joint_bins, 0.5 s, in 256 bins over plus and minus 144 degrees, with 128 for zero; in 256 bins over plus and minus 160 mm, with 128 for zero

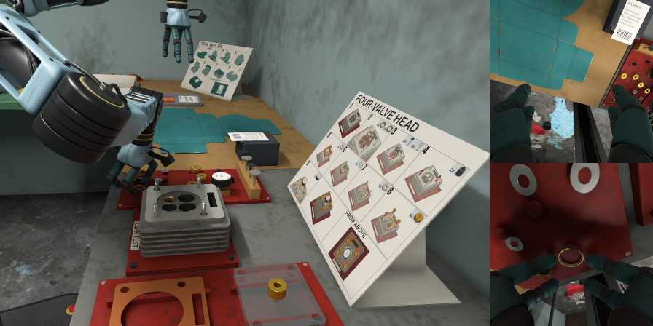R joints 41 57 -74 124 -114 79 19, 302 -150 811, -16 16 -97, -71 -71 0, 34, tips 19 -25 109, 19 25 109, -19 25 109, -19 -25 109. L joints 104 32 -90 84 -79 98 -37, 518 135 1090, 0 0 -100, 0 -100 0, 112, tips 19 66 131, 19 -66 131, -19 -66 131, -19 66 131. Torso joints 715. Base. Camera 155 -934 1213, 47 80 -38, 87 -48 7

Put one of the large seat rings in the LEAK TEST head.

128 128 128 128 128 128 128 9 128 133 127 128 122 126 128 123 127 128 133 127 128 128 128 128 128 128 128 255 128 128 128 128 128 128 128 128 128 128 128 128 128 128 128 128
